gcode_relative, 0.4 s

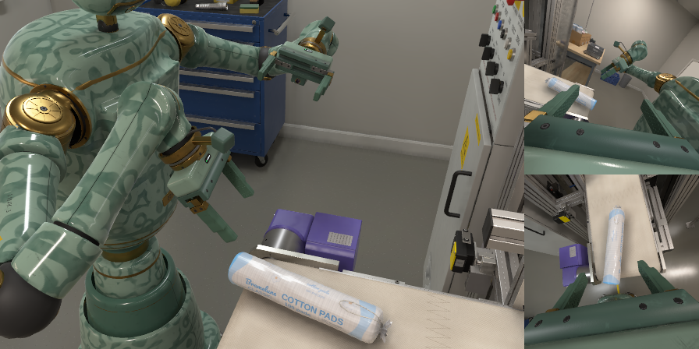R 410 -233 1106, 53 14 -84, 5 -99 -13, 90. L 413 85 1194, -8 -99 -11, -97 5 23, 110. Camera 628 -798 1579, -25 79 -55, 96 29 -1

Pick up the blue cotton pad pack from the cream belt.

T1 G91 G1 X29.2 Y25.7 Z-81.3 A-1.8 B3.2 C-11.6 S90.0
T2 G91 G1 X25.7 Y-18.3 Z-3.8 A3.4 B9.2 C5.5 S110.0
